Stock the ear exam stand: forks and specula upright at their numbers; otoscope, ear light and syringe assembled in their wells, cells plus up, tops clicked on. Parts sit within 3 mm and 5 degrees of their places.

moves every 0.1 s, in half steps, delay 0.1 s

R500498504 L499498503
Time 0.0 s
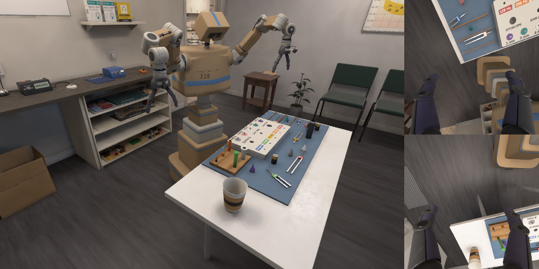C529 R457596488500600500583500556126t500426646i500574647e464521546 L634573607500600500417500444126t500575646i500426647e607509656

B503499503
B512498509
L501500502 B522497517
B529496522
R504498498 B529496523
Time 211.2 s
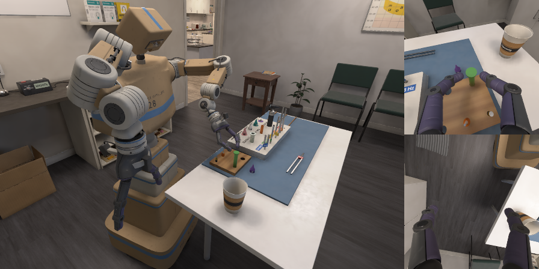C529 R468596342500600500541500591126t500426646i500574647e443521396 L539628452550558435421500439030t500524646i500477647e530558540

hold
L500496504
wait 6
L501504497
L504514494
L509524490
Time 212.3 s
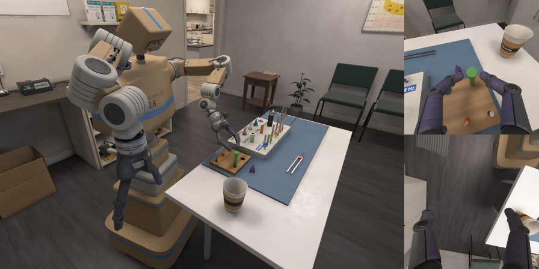C529 R467596342500600500541500591126t500426646i500574647e443521396 L540629452550558435421500439030t500524646i500477647e530559540

L510528487
L507524491
L504516494
L502504499
hold
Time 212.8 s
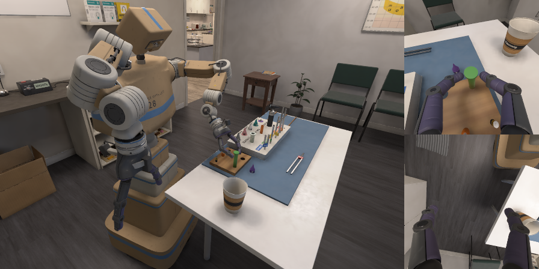C529 R468596342500600500541500591126t500426646i500574647e443521396 L542635449550558435421500439030t500524646i500477647e530563538

hold
Lt500495500i500505500
hold
Lt500495500i500505500
Lt500495500i500505500
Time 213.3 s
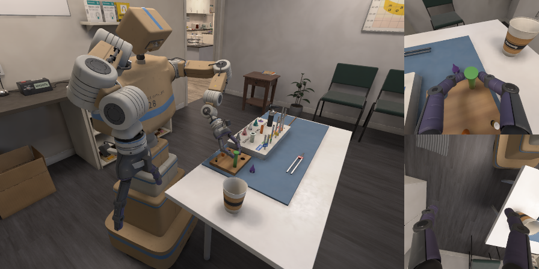C529 R468596342500600500541500591126t500426646i500574647e443521396 L542635449550558435421500439021t500519646i500481647e530563538

Lt500495500i500505500
Lt500495500i500505500
Lt500498500i500503500
Lt500491496i500515494
Lt500482491i500529485
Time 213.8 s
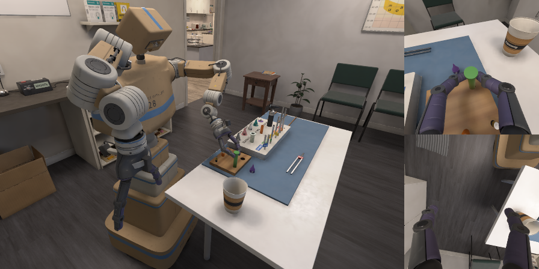C529 R468596342500600500541500591126t500426646i500574647e443521396 L542635449550558435421500439013t500514646i500485647e530563538

Lt500475486i500537477
hold
Lt500475487i500537477
Lt500476487
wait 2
L499486503
L499474503
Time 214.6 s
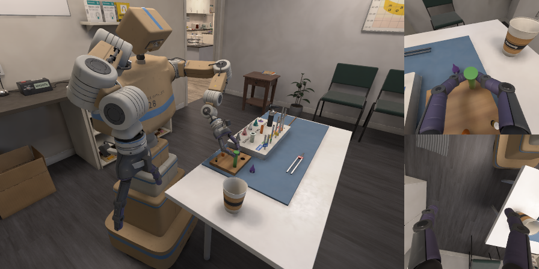C529 R468596342500600500541500591126t500426646i500574647e443521396 L542635449550558435421500439010t500513645i500486646e530562538

L501454508
L505442515500498500500
L517438534500494500500
L533440556502490499500
L542450573502488499500
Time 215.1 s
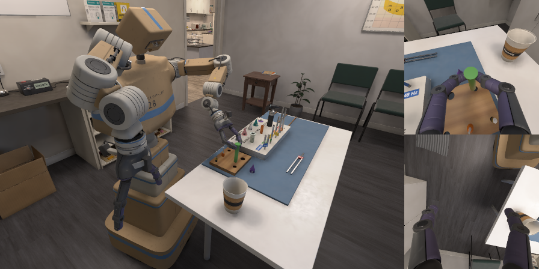C529 R467596342500600500541500591126t500426646i500574647e443521396 L545622454552557437422500437010t500513645i500486646e531553545

L549456583502486499500
L551464589500484500500
L552466591500484500500e504476575
L553472593502484499500e499478574
L554476590502484499500
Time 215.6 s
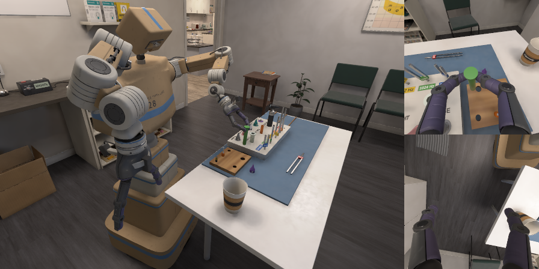C529 R468596342500600500541500591126t500426646i500574647e443521396 L558612476560558444431501428010t500513645i500486646e532546565

L551484589502486499500
L548490582502488499500
L537498565500492500500
L523502542500494500500
L510502522
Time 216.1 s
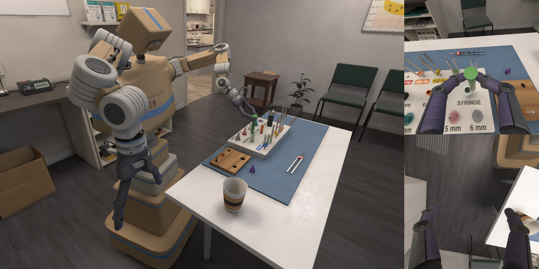C529 R468596343500600500541500591126t500426646i500574647e443521395 L570610496565558451439501421010t500513645i500486646e531548582

L502498506
hold
hold
hold
hold
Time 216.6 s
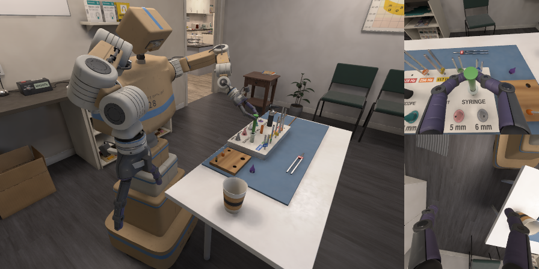C529 R468596343500600500541500591126t500426646i500574647e443521396 L571611497566558452440502420010t500513645i500486646e531548583

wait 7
L496500502
L496502502
L498506501
L498506501
L499508503
L499508503
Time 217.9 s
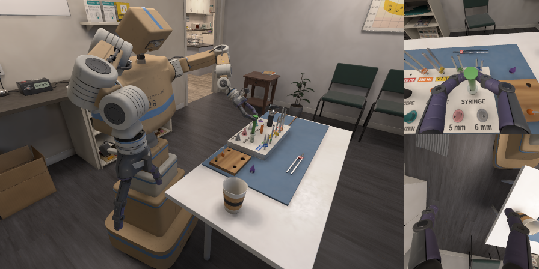C529 R468596343500600500541500591126t500426646i500574647e443521396 L571612497565558452440502420010t500513645i500486646e531549582

L499508503
L498508501
L496510502500502500500
L497512503
L497510503
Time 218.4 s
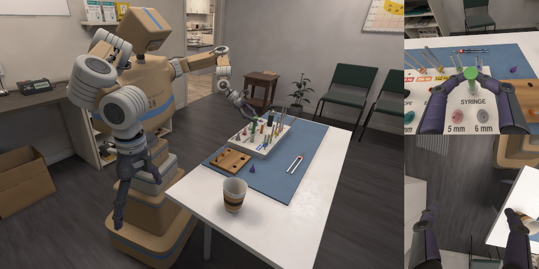C529 R467596342500600500541500591126t500426646i500574647e443521395 L571615497566558451439502421010t500513645i500486646e532551583

hold
hold
hold
L499510503
L499520503
L499532503
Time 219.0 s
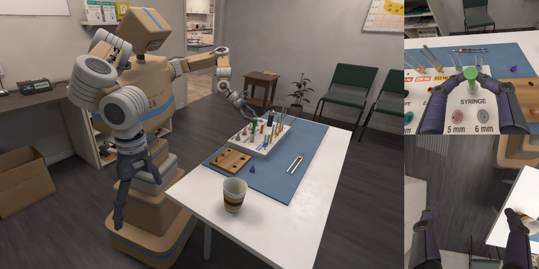C529 R467596342500600500541500591126t500426646i500574647e443521395 L571616497565558451439502421010t500513645i500486646e532553583

L496542502e508524492
L496550502
L496548502
L497542503
L497536503
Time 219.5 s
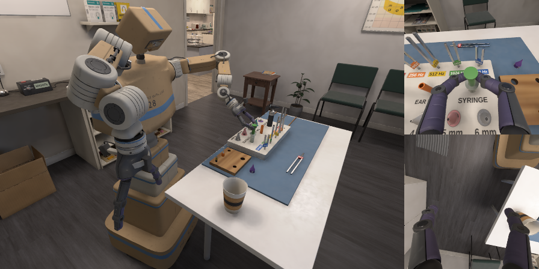C529 R468596342500600500541500591126t500426646i500574647e443521395 L571627496566558451439502421010t500513645i500486646e533559582

L496528502
L498520501
L498514501
L496510502
hold
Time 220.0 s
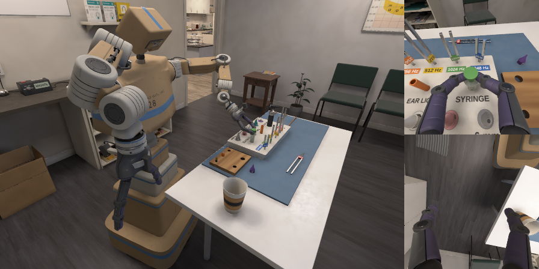C529 R467596343500600500541500591126t500426646i500574647e443521395 L571631496566557451439502421010t500512645i500486646e534562582

hold
Lt500477488i500538476
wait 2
L496504502
L496500502t500482492i500530484
L498500501t500494498i500511496
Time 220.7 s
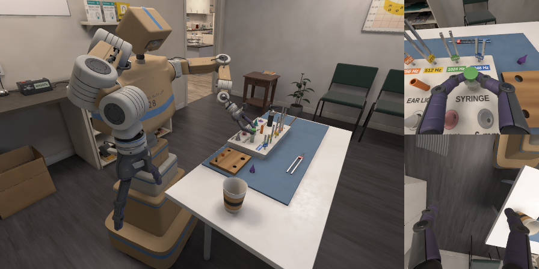C529 R468596342500600500541500591126t500426646i500574647e443521395 L571631497566557451439502421010t500513645i500486646e534562582

Lt500501500i500499500
L496500502t500503500i500497500
Lt500505500i500496500
Lt500509500i500492500
Li500491500
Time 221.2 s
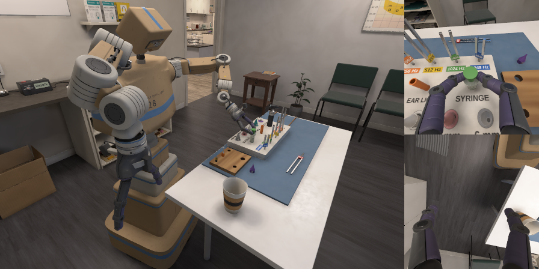C529 R468596342500600500541500591126t500426646i500574647e443521396 L571631497565558451439502421022t500519645i500481647e534562582

Li500494500
Li500499500
Lt500501501
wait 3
L492490508
L485480511
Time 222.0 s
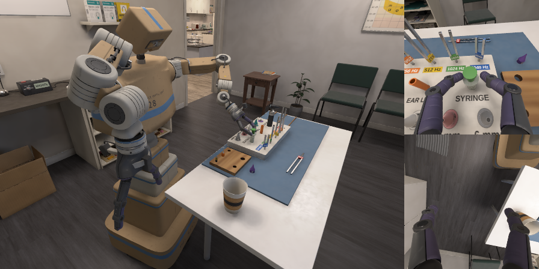C529 R468596342500600500541500591126t500426646i500574647e443521396 L570631497565558451439502421031t500524646i500476647e533562582

L469468509
L452464501500504500500t500494500i500505500
L437474479500508500500
L425488458500510500500t500499500i500501500e508480433
L420502441500512500500t500493497i500511496e510486406
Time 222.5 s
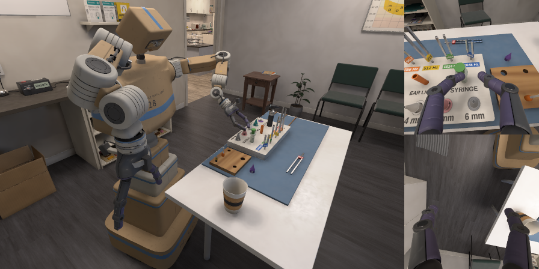C529 R467596343500600500541500591126t500426646i500574647e443521396 L557625493563558448435502424023t500520646i500480647e534556577

L415512434500514500500t500499500i500502500e507498395
L412520433498514501500e500508389
L412522433498514501500t500502501e489514385
L414524432498514501500e480516384
L415526434501514502500e473524392
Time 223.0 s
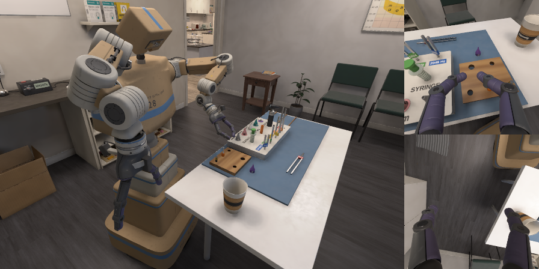C529 R468596342500600500541500591126t500426646i500574647e443521396 L535630475555557439426501433019t500518646i500483646e533558548

L420530441500512500500e469536402
L427534447498510501500e467540418
L444530461e471536438
L464522478
L479508492
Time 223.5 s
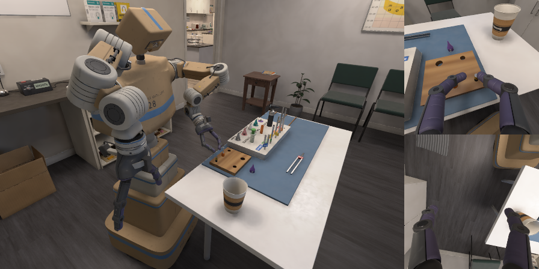C529 R468596342500600500541500591126t500426646i500574647e443521396 L520638462550557435421500438019t500518646i500482646e525566528

hold
hold
L497498503500502500500
hold
L497496503500500500500
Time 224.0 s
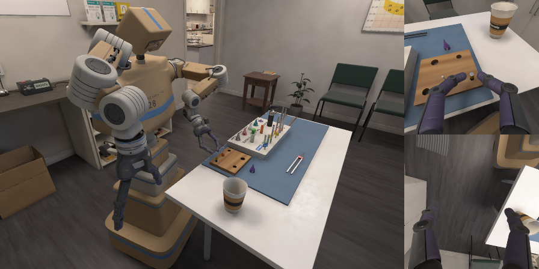C529 R468596342500600500541500591126t500426646i500574647e443521396 L519639462550557435421500439019t500518646i500482646e525567528

hold
hold
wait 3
L498496505
hold
hold
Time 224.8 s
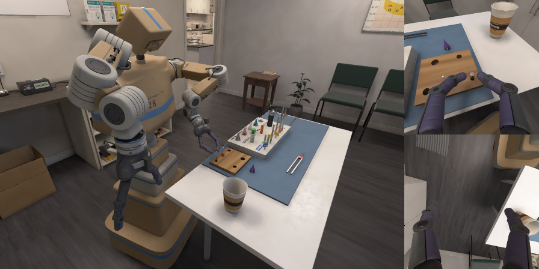C529 R468596342500600500541500591126t500426646i500574647e443521396 L519639462550557435421500439019t500518646i500482646e525567528

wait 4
L497504499
L500514496
L503526492
L506528489
L504522489
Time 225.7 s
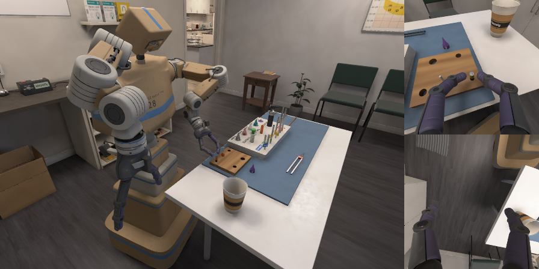C529 R468596342500600500541500591126t500426646i500574647e443521396 L520644460550557435421500439019t500518646i500482646e525568528

L502512495
hold
L499498503
hold
Lt500495500i500505500
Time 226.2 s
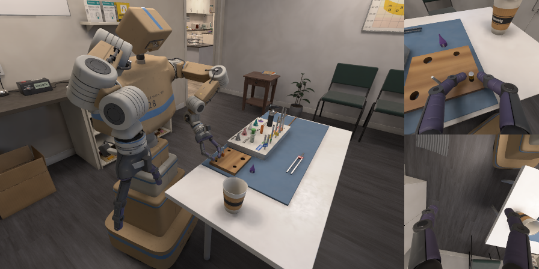C529 R467596342500600500541500591126t500426646i500574647e443521396 L521646459550557435421500439019t500518646i500482647e525568527

hold
Lt500495500i500505500
Lt500495500i500505500
Lt500495500i500505500
Lt500499500i500501500
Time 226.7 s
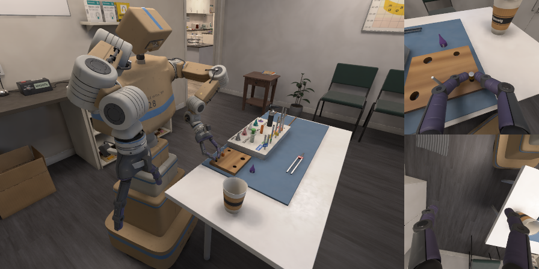C529 R468596342500600500541500591126t500426646i500574647e443521396 L521646459550557435421500439008t500512646i500488647e525568527

Lt500494497i500510495
Lt500488494i500519490
Lt500484492i500524488
Li500522488
Li500522489
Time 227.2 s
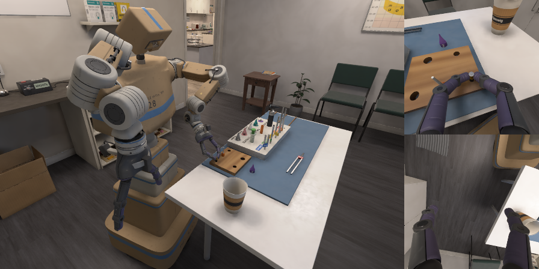C529 R468596342500600500541500591126t500426646i500574647e443521396 L521646459550557435421500439004t500510646i500490646e525568527

hold
hold
L496486502
L497470503
L503450507
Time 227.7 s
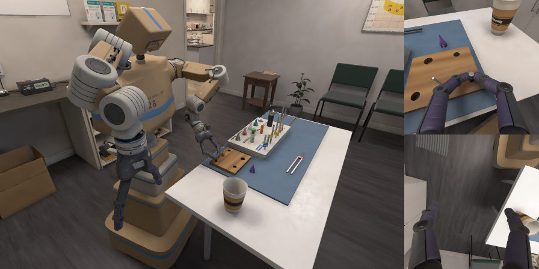C529 R468596342500600500541500591126t500426646i500574647e443521396 L521644459550558435421500439004t500510646i500490646e525567528

L511434515500496500500t500489495i500515493
L528426529500492500500t500494497i500510496
L546430546500488500500t500492496i500512495
L560440559499484498500t500490496i500515494
L569452568499482498500t500488495i500517493
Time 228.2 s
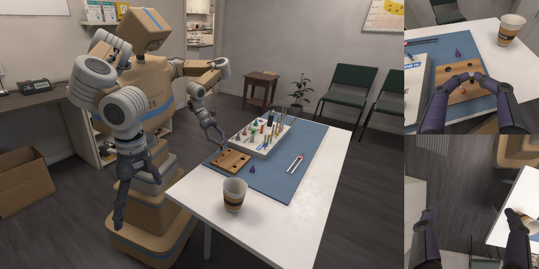C529 R468596342500600500541500591126t500426646i500574647e443521396 L530628468554557439426500433005t500511646i500490646e529557537

L576462574500480500500t500486494i500519491
L577468573500480500500t500486493i500520490
L580468574500480500500t500488495i500517492
L580468574500480500500t500494497i500510496
L579470577500480500500
